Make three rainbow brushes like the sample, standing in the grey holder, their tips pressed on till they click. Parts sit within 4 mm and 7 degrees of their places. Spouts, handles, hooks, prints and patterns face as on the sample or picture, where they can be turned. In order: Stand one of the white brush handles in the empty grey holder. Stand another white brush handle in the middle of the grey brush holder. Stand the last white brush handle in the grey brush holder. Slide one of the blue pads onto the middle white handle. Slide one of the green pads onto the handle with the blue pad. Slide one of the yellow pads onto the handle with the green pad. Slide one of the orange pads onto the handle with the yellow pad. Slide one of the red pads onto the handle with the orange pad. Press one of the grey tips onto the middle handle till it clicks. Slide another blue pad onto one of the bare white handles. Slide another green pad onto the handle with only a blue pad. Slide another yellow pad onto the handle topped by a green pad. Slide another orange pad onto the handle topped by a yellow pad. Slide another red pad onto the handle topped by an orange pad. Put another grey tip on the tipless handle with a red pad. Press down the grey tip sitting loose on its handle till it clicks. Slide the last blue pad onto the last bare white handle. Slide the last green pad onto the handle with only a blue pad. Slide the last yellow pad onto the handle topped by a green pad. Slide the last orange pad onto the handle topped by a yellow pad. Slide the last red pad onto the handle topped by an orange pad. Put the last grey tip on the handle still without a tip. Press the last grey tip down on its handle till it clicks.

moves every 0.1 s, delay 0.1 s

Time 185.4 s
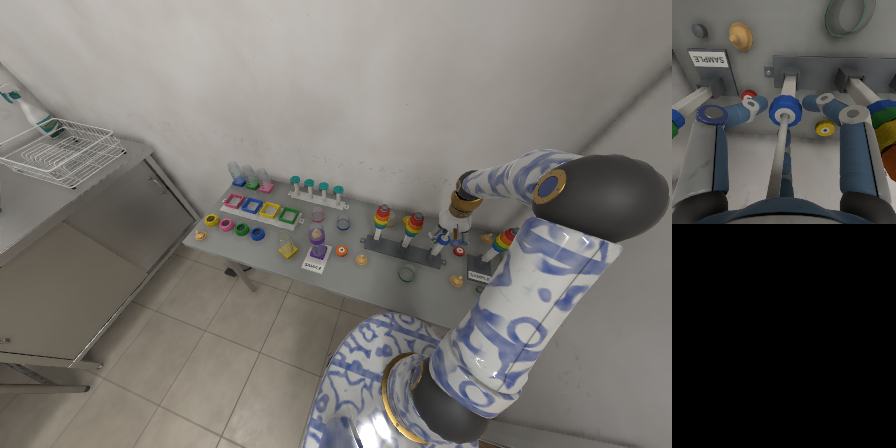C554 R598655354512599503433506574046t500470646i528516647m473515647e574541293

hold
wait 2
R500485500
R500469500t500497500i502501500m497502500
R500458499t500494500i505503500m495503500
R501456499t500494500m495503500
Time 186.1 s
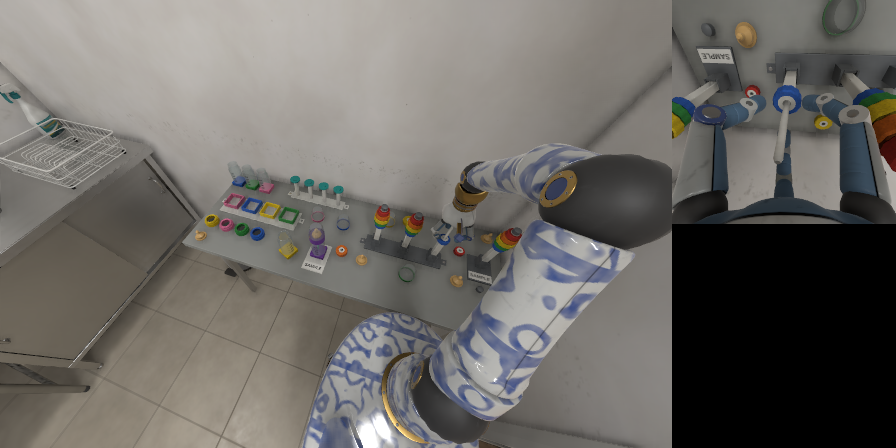C554 R598646354513599503433506574049t500467646i528517647m472516647e573539289

R502466496499500502500
R504481490499500503500
R510499480499500503500
R514515470
R516526462499500502500
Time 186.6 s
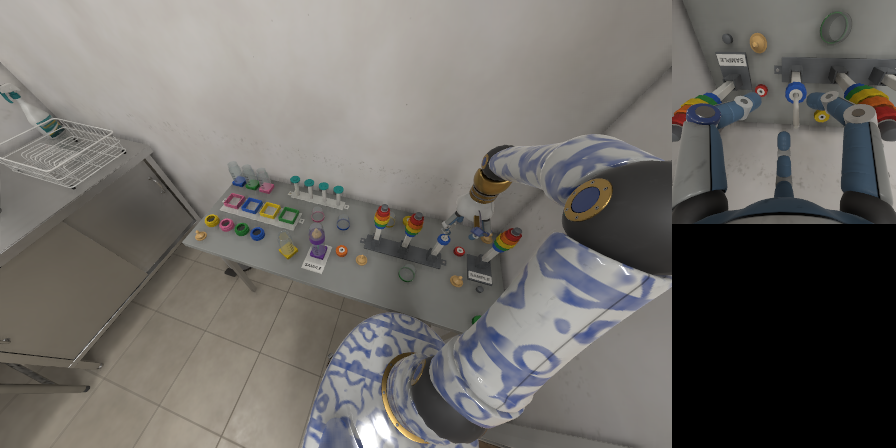C554 R600636348509600502433504574059t500462646i532519647m468519647e570534281

R518530459499500502500
R518531459500500502500
R517532459500500502500
R517532458499500502500
R518532458499500502500
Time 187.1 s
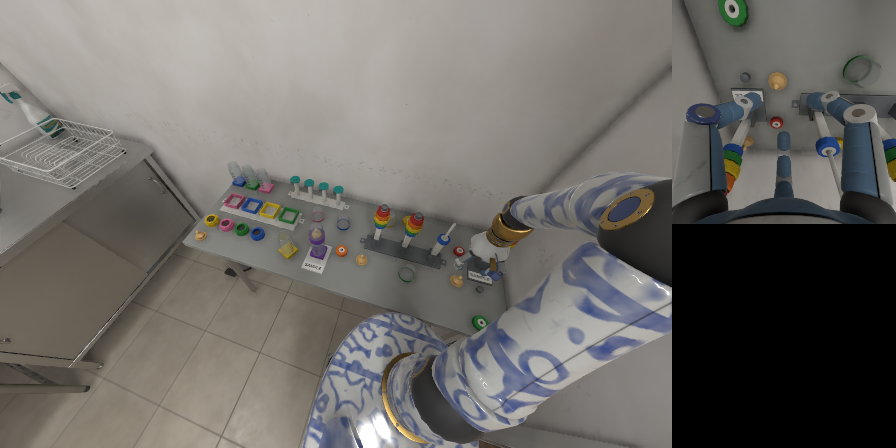C554 R610653326505600502433502574059t500462646i532519647m468519647e575534276

R518532459499500502500
R518531459499500502500
R517531459499500502500
R516530461499500502500
R514525467
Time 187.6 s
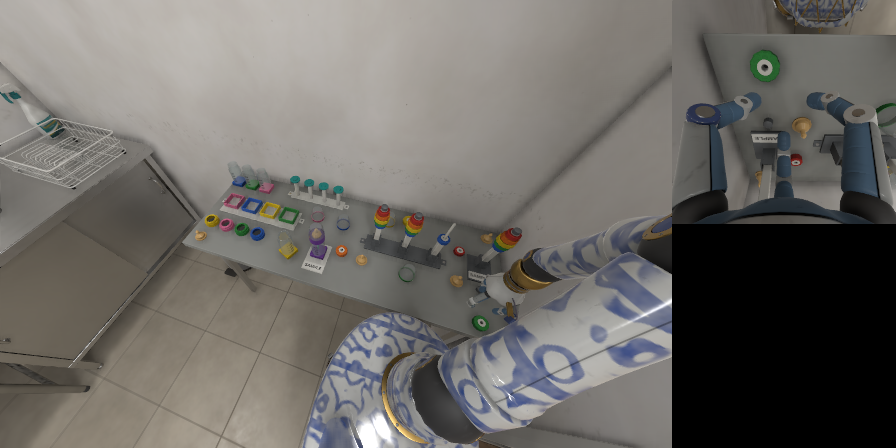C554 R619670303501600500432500574059t500462646i532519647m468519647e588538273

R511518476500500501500
R506510487
hold
hold
hold
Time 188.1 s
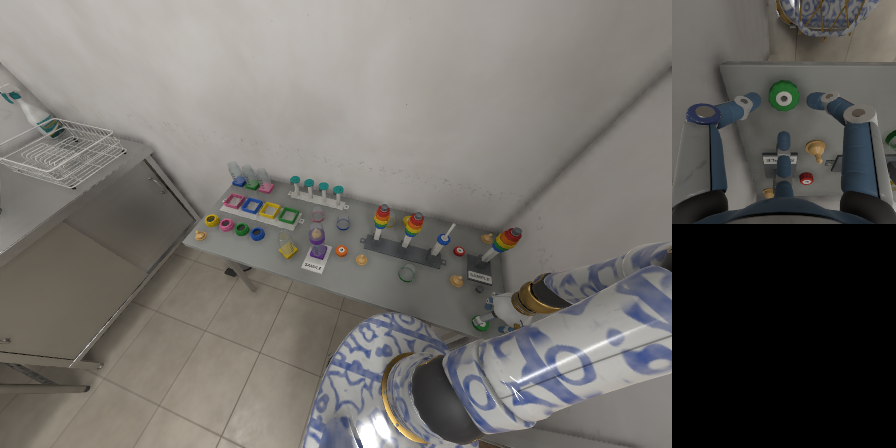C554 R623677294499600500432499574059t500462646i532519647m468519647e596542270

R500512500499500499500
R500525500t500502500i497498500m503499500
R500527500t500505500i495497500m505497500
R500521500
R500512500t500505500i495497500m504497500
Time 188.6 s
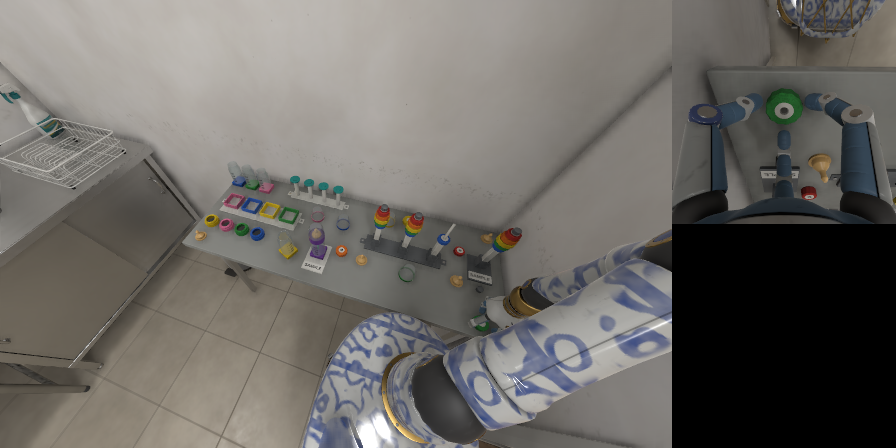C554 R623687294500600499432500574052t500466646i529517647m471517647e601548275

Rt500505500i495497500m504497500
Rm505498500
Rt500505500i495497500m505498500
Rt500502499i496497498m504498498
Rt500505498i492495497m507495497
Rt500508497i488493495m511493495
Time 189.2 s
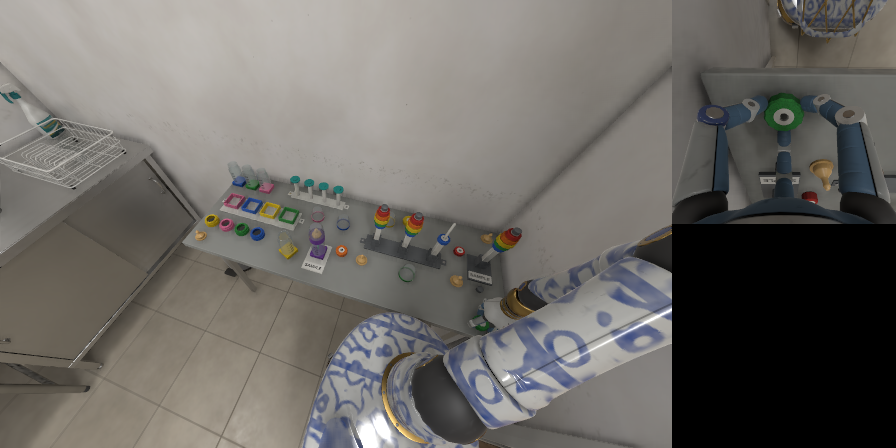C554 R623689294500600500432500574043t500470647i525515647m474515647e602550277

Rt500509497
R500498500
R499486502m511495496
R497473505
R493463514
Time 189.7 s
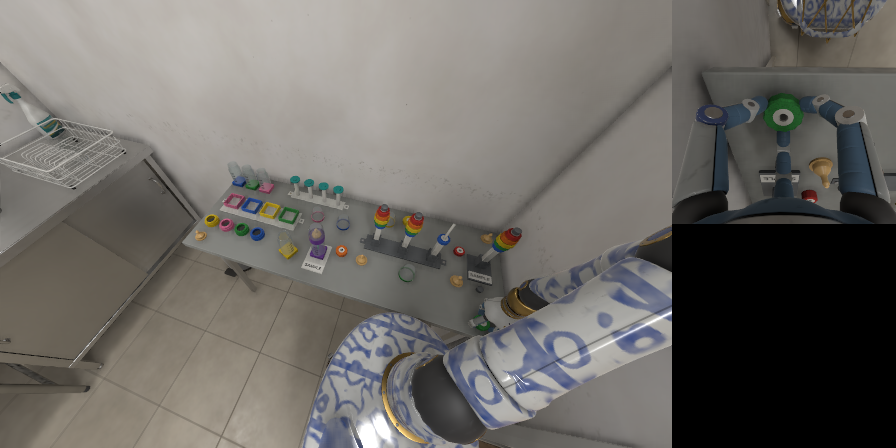C554 R623686295500600499432500574041t500471646i524514647m475514646e601548276

R490459524
R487459530500500500500
R486460533
R486461534
R485462535
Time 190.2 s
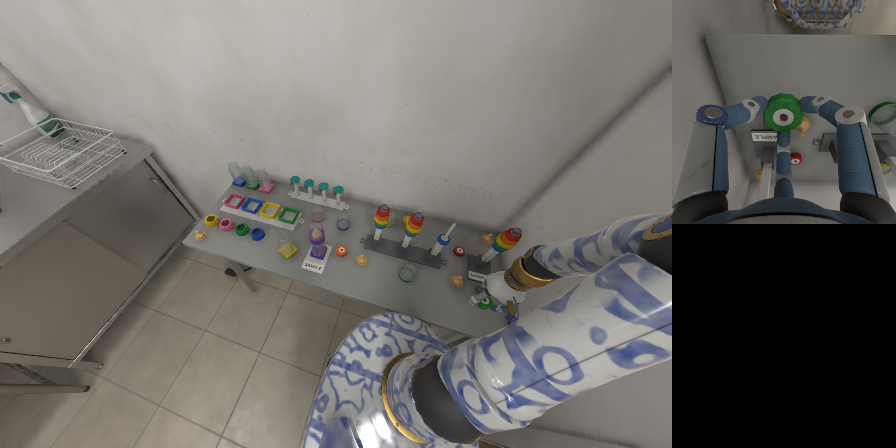C554 R617665307501600500433501574041t500471646i524514647m475514646e585537272

R485463536
R486464536
R486465537
R486466538
R485467539
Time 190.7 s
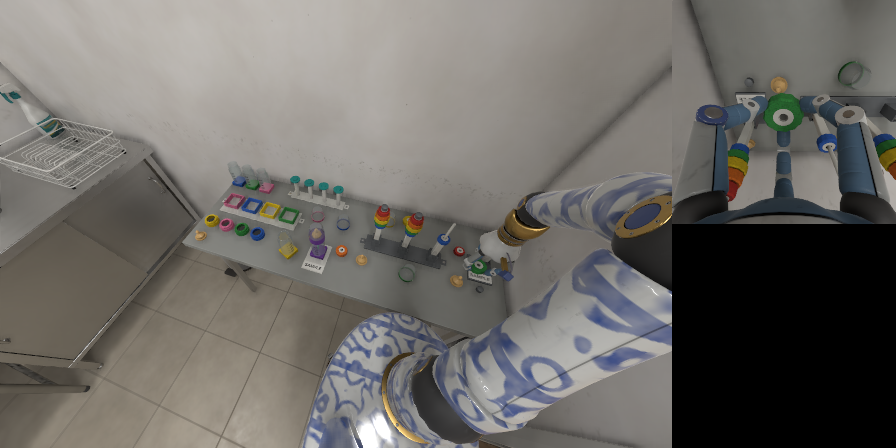C554 R609645327501600500432501574041t500471646i524514647m475514646e575533273

R485469540
R483473540
R482478538
R484486531501500500500
R488495522
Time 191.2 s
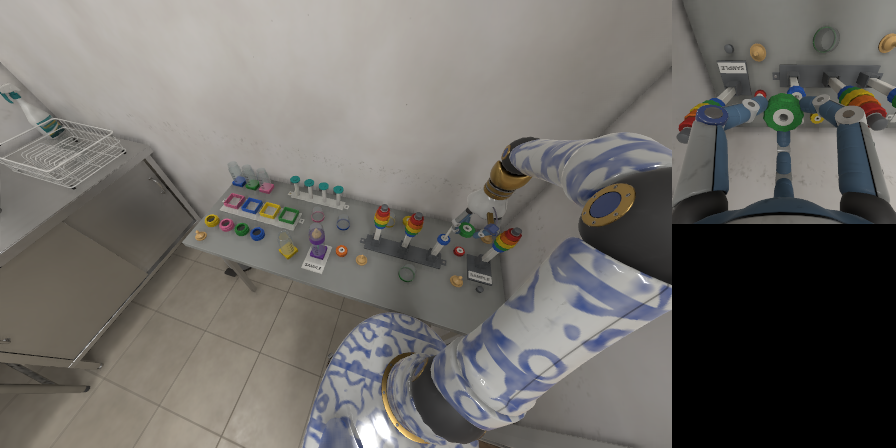C554 R600629348500600499433501574041t500471646i524514647m475514646e573534279

R494499511
hold
R501500500
R501500500
hold
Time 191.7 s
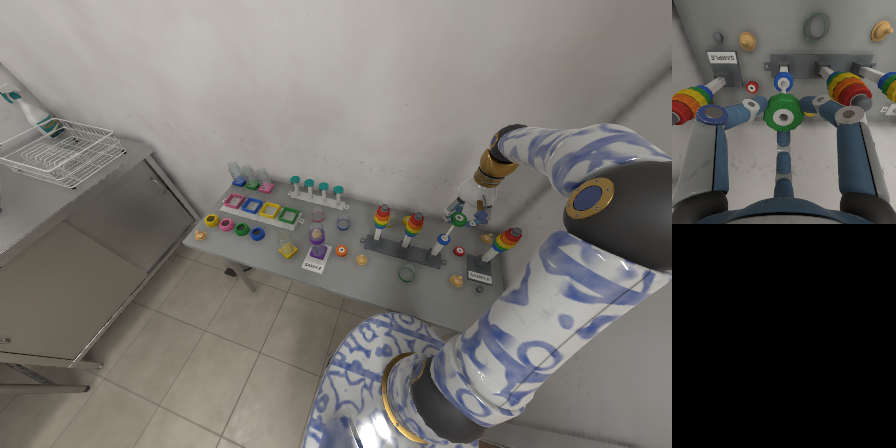C554 R597627354501600500433500574041t500471646i524514647m475514646e573536283

R500503500
R501507500
R501512500
R500515500
R499522500
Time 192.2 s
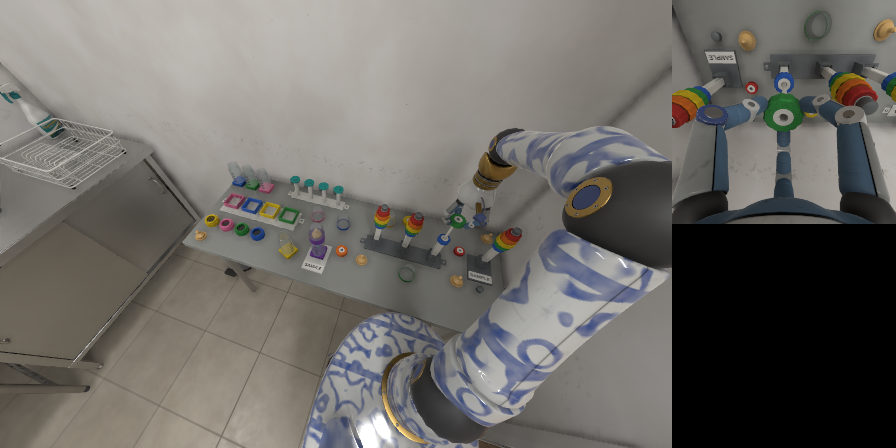C554 R597630354500600500433500574041t500471646i524514647m475514646e574536283

R500528500
R500532500
R500534499
R500527500
R500518500t500506498i492494497m508496497
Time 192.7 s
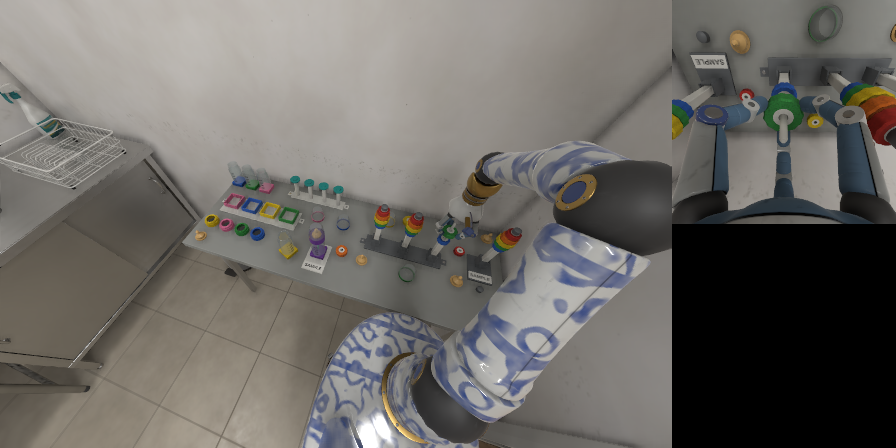C554 R597646354500600500433500574041t500471646i524514647m475514646e577540289

R500509500t500502499i497498499m503498499
R500503500t500499500i501500500m499500500
Rt500499500i501501500m499501500
Rt500498500i501501500m498501500
Rt500498500i502501500m498501500
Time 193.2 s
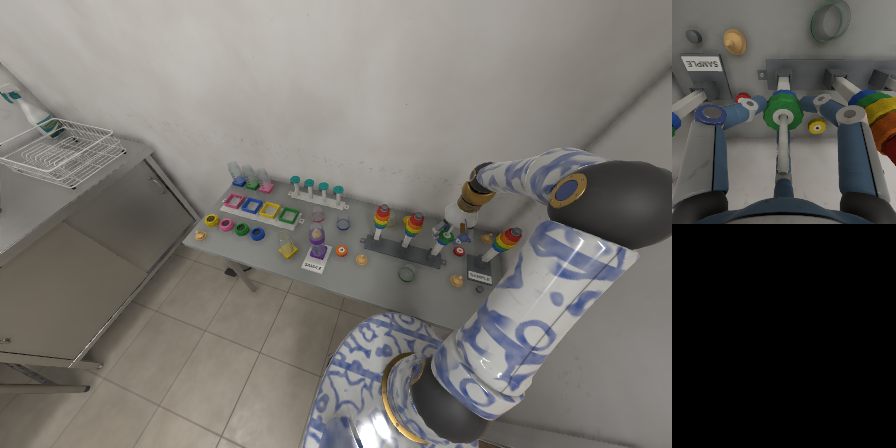C554 R597651354500600500433500574044t500469646i526515647m473514646e578542291

Rt500496500i505503500m496502500
Rm497502500
Rm498502500
hold
hold
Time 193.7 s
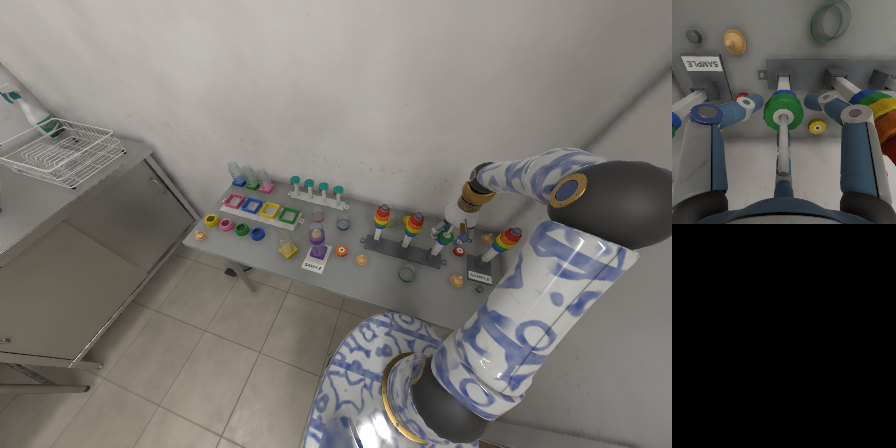C554 R597651354500600500433500574054t500465646i531518647m470517647e578542291

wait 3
R500485500
R500470500t500497500i502501500m497502500
R500462499t500495500i504502500m495503500
R500462501500498500500
R500472504500493500500
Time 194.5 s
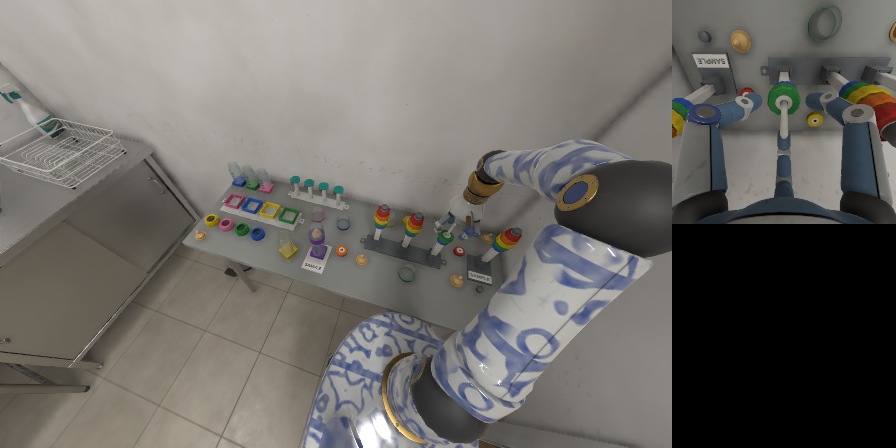C554 R597640354501600501433500574059t500462646i532519647m468519647e576539287

R499485509500488500500
R499499518499485500500
R498510526499482500500e515517520
R497519533500481501500e516523526
R495524535501481501500e513526530
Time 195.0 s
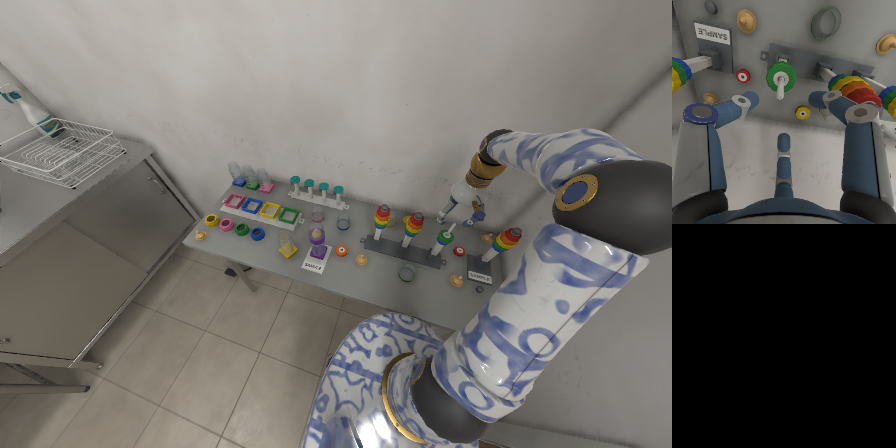C554 R597634362501600500417501556064t500460646i535520647m465520647e578541289

R492528536501481500500
R490530535501482499500
R489533534501482500500
R487535534501481500500
R487538534501481500500
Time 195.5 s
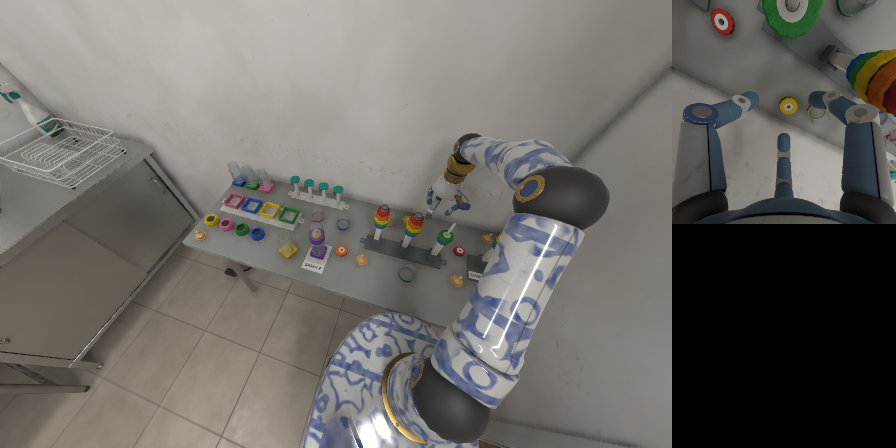C554 R593649381500600500403500524064t500460646i535520647m465520647e583557307

R486540533501482500500
R487541529501482500500
R489541524501482499500
R493534515501485499500
R497524508501489500500
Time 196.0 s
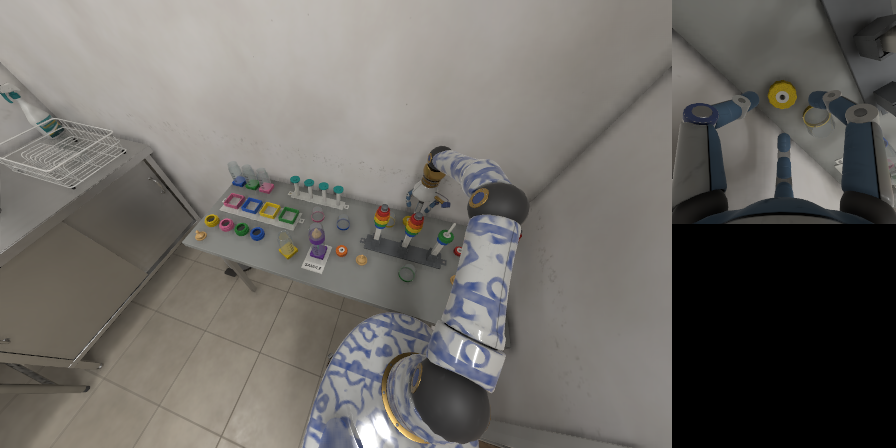C554 R586670397500600499401500489064t500460646i535520647m465520647e581580322

R499512503501494500500
hold
hold
hold
R500513500
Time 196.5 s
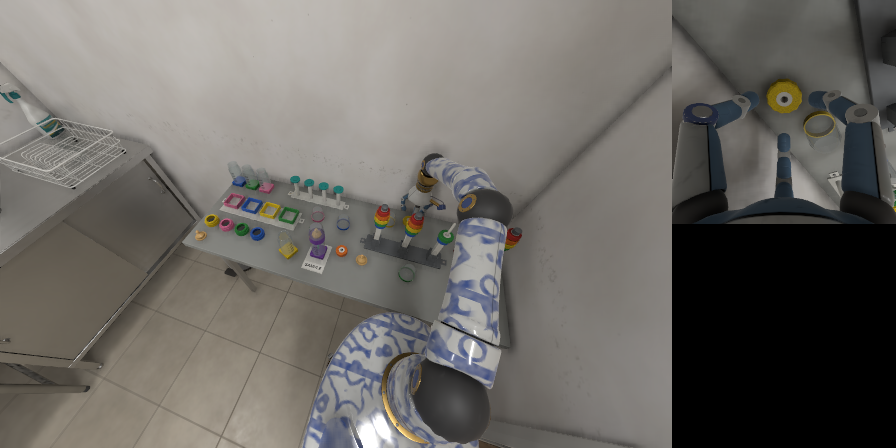C554 R585677399500600500402500479064t500460646i535520647m465520647e580585324

R500525500t500502500i497498500m502499500
R500526500501499500500t500505500i495497500m504498500
R500521500
R500512500t500505500i495497500m504498500
Rt500505500i495497500m504498500
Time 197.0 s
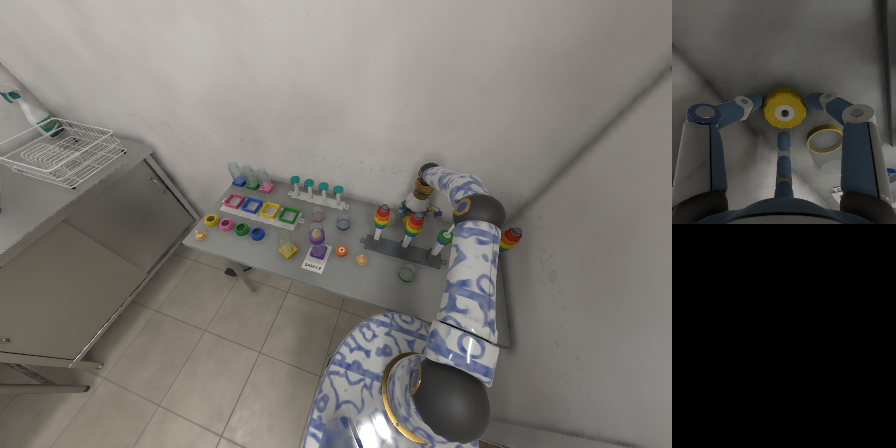C554 R585687399500600501402500478057t500464646i531518647m468519647e580591326

Ri495497500m504497500
Rt500505500i495497500m504497500
Rt500502499i496498498m503498499
Rt500505498i492495496m508496497
Rt500509497i488493495m512493496
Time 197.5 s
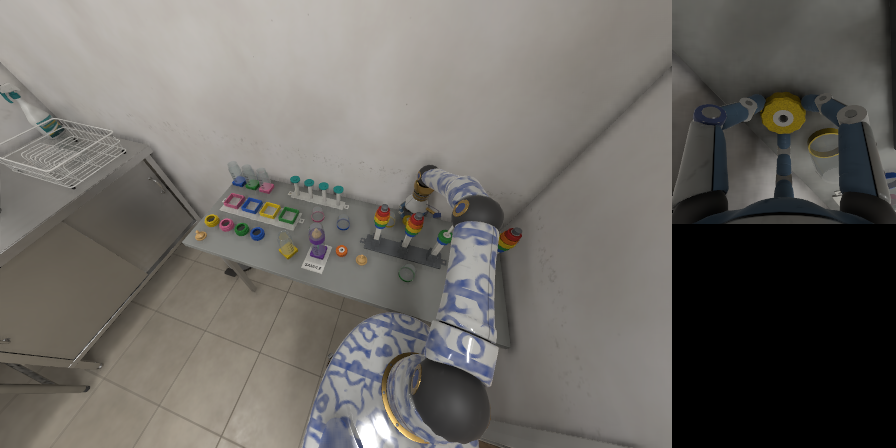C554 R585688399500600501402500478049t500467647i527516647m470517647e580592326

Rm511494496
R500497500500501500500
R500486500500503500500
R500473499500505500500
R501461496499510500500
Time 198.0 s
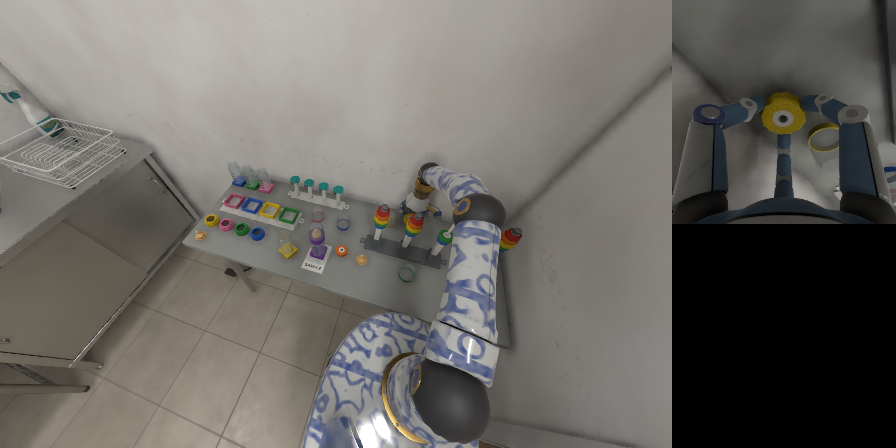C554 R585684399500600501402500481047t500468646i527515646m471517646e580590325

R502453494499515500500
R503452489500518500500
R505454482500518500500
R506455476499518501500
R507457471499518501500
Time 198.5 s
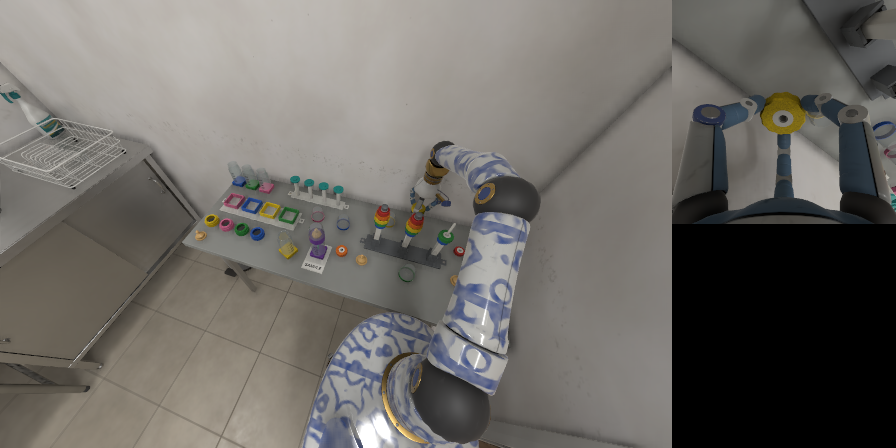C554 R587660393501600501401500511047t500468646i527515646m471517646e580571318

R508458469499518500500
R508458469499517500500
R508459468499517500500
R508462467499517501500
R509468465499517501500
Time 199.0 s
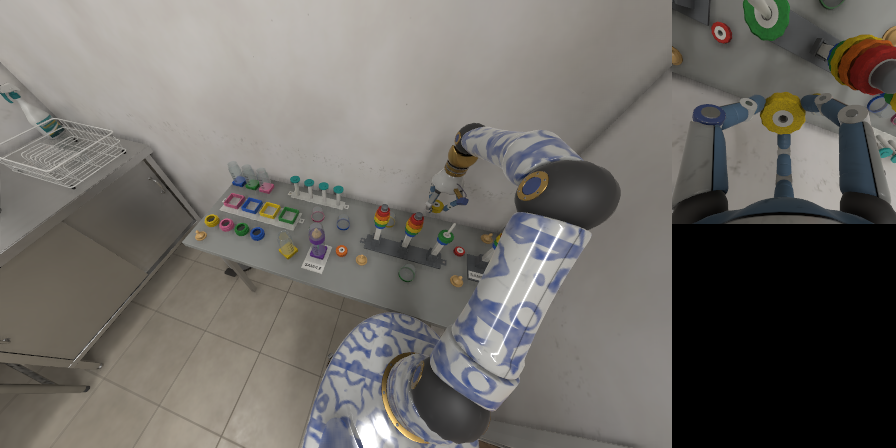C554 R591637376501600501410500543047t500468646i527515646m471517646e579550302

R510474464499518500500
R511482464499518500500
R512489465499517501500
R509495474499514501500
R505499485499510500500
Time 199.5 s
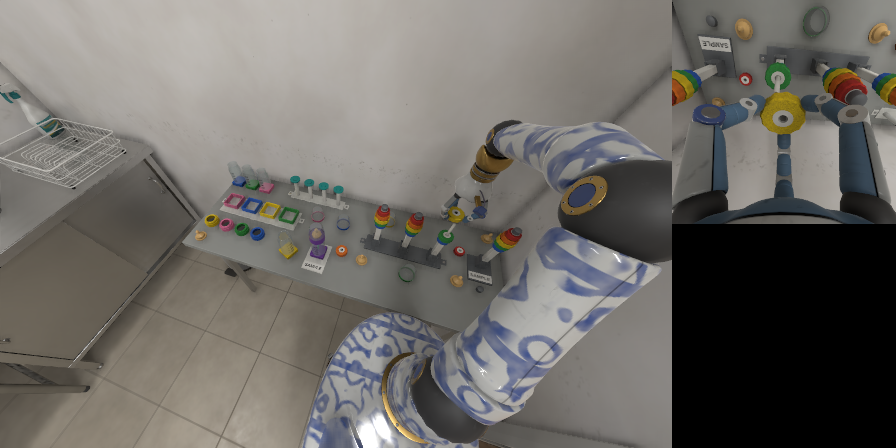C554 R596627357500600501428499569047t500468646i527515646m471517646e574537285

R502501494499505500500
R501500498499502500500
hold
R500500500
hold
R500503500
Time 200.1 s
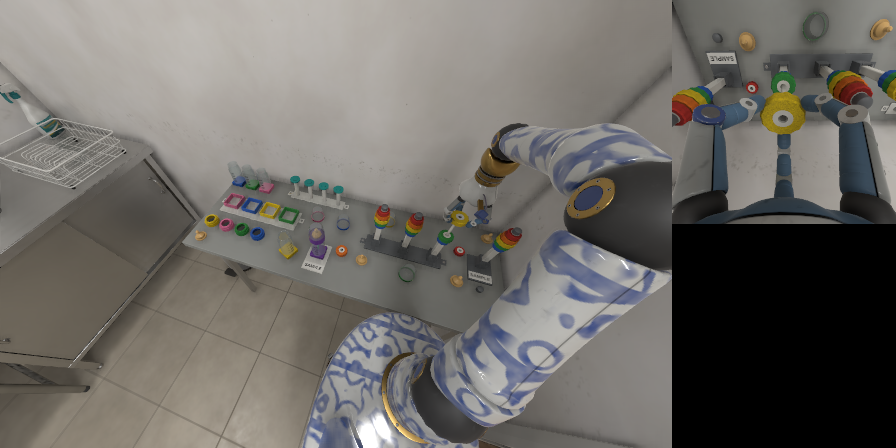C554 R597627354500600500433500575047t500468646i527515646m471517646e574536283

R500506499
R500510499
R500512499
R500516500
R500521500
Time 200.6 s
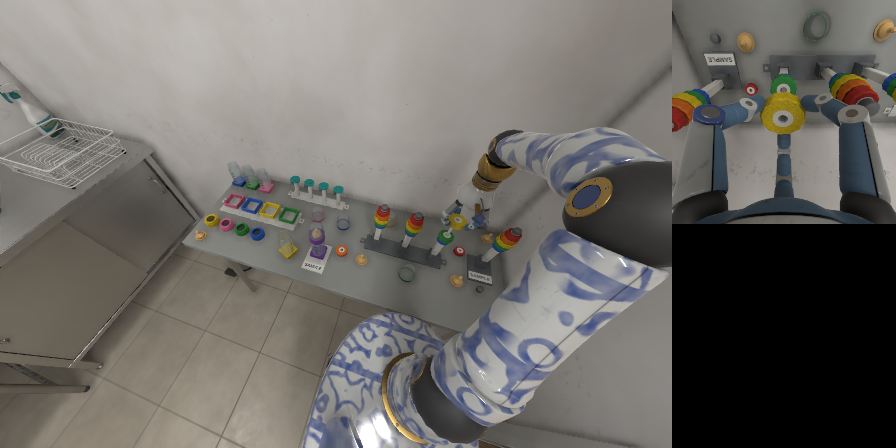C554 R597631354500600500433500574047t500468646i527515646m471517646e574537284

R500526500
R500528500i489495497m510493497
R500524499
R500517500t500506498i492496498m507495498
R499509500t500502499i497498499m503498499
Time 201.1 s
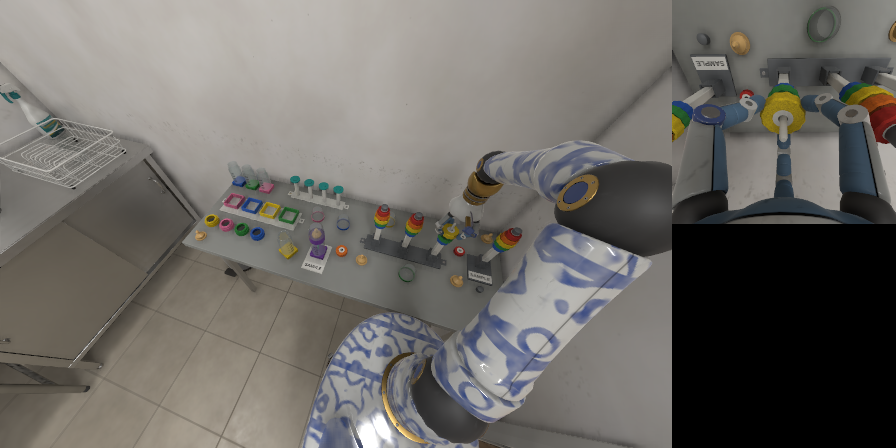C554 R597644354500600500433500575047t500468646i526515646m471516646e577540288

Rt500499500i501500500m500501500
Rt500499500m499501500
Rt500498500i502501500m499501500
Rt500498500i502501500m498501500
Rt500496500i503502500m497502500
Ri504503500
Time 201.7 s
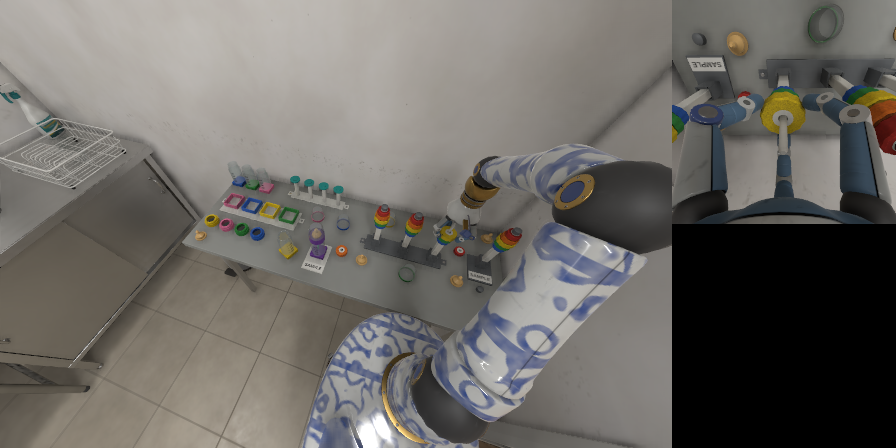C554 R597647354500600500433500575053t500465646i529516647m469518646e578541289

hold
hold
hold
hold
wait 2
R500485500
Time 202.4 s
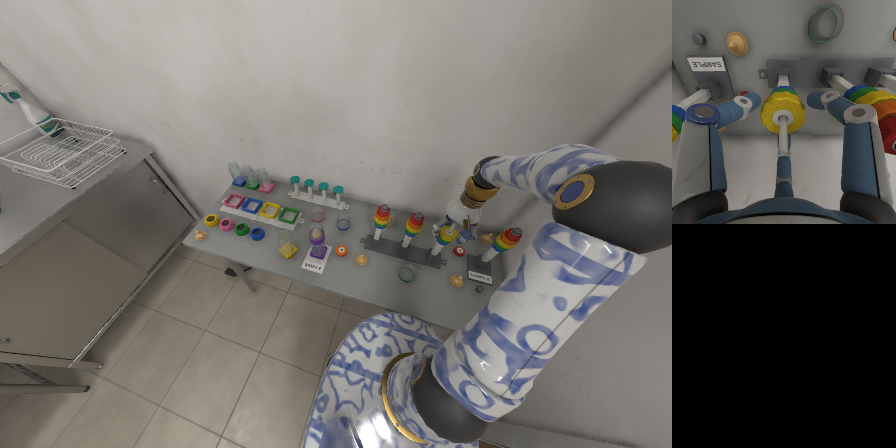C554 R597647354500600500433500575060t500462646i533519647m467519646e578541289

R500469500500499500500i499499500m501499500
R496461499500497500500i499500500
R490461500500494500500
R476468499500491500500
R460478498499489500500
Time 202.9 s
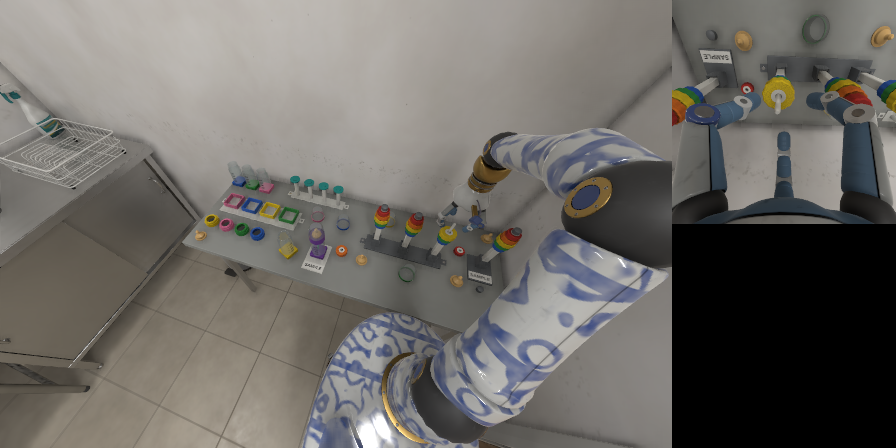C554 R595631354500600500430500571059t500462646i532519647m468519646e573536283

R450487497499489500500
R446493497500490501500
R445497497500490501500
R445501498500490500500
R445506499500488500500
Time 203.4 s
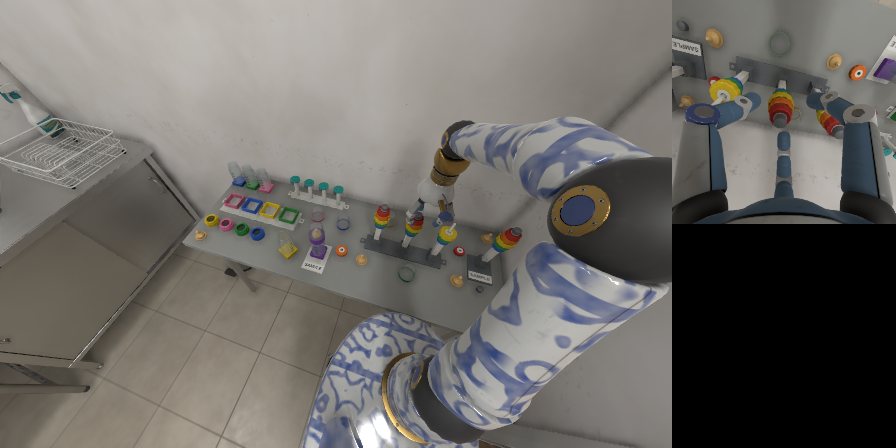C554 R566625353501600500416500554059t500462646i532519647m468519646e563531278

R446511499499486501500
R449518501499485501500
R452525504500485501500e498509521
R454530508500486501500
R456532511500487501500
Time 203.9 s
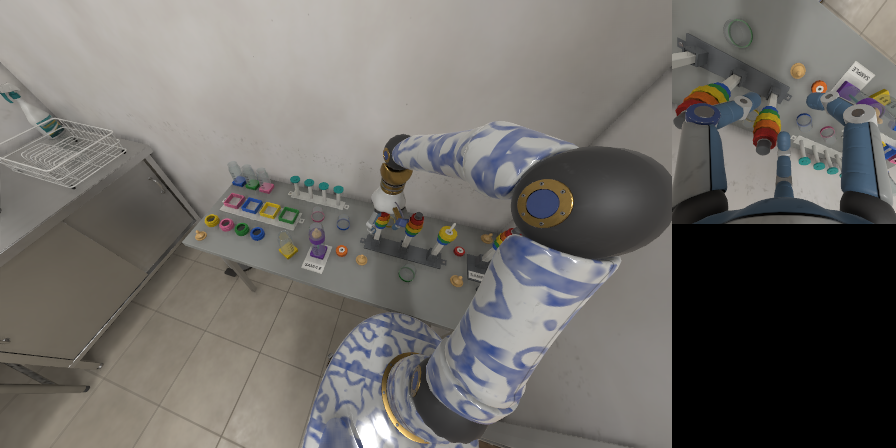C554 R538634354501600499405501530059t500462646i532519647m468519646e558533284

R458534513501489501500
R461536512501490501500
R466540511501490500500
R471545511501490500500
R478549508501490501500
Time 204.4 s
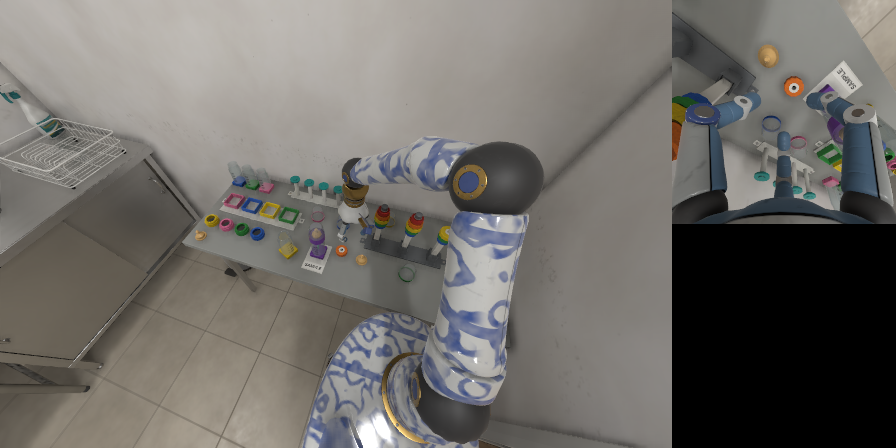C554 R516654360501600499400501510059t500462646i532519647m468519646e553545303

R485550506501491501500
R493543503501493500500
R498532501501495500500
R500517500
hold
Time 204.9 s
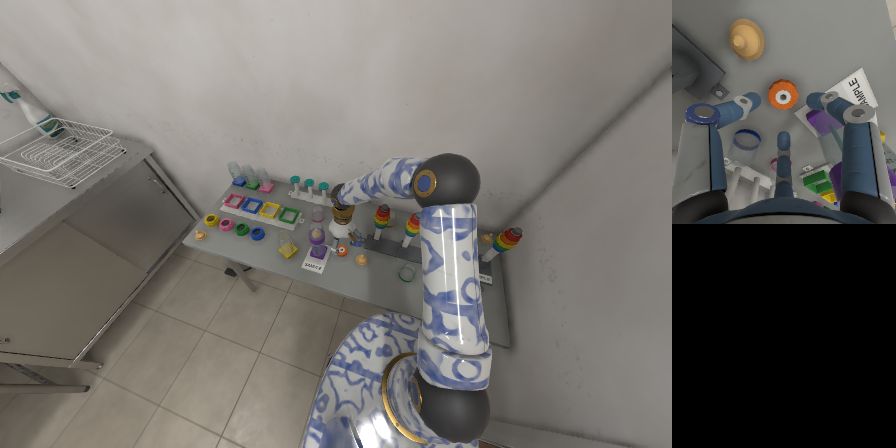C554 R510677362500600500400500496059t500462646i532519647m468519646e547558316

hold
R501500500
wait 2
R501512501
R501524501t500502500i497498500m502499500
R500527501t500504500i496497500m504498500
